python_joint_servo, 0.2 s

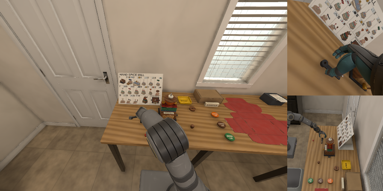R joints -58 27 -31 110 -25 16 58, 499 202 47, 1 0 -100, 100 -5 1, 49, tips 12 8 105, 20 70 105, 6 70 105. Torso joints 539. Base. Camera 25 165 663, 78 5 -63, 6 -100 0
arm.servo_j([-1.005, 0.477, -0.549, 1.920, -0.439, 0.286, 1.014])
arm.gripper.move(0.049)
arm.move_thumb(0.012, 0.008, 0.105)
arm.move_index(0.020, 0.070, 0.105)
arm.move_middle(0.006, 0.070, 0.105)
torso.move(0.539)
base.move(0.000, 0.000, 0.000)

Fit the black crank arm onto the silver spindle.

arm.servo_j([-1.008, 0.489, -0.549, 1.916, -0.437, 0.280, 1.020])
arm.gripper.move(0.047)
arm.move_thumb(0.012, 0.011, 0.105)
arm.move_index(0.020, 0.068, 0.105)
arm.move_middle(0.006, 0.068, 0.105)
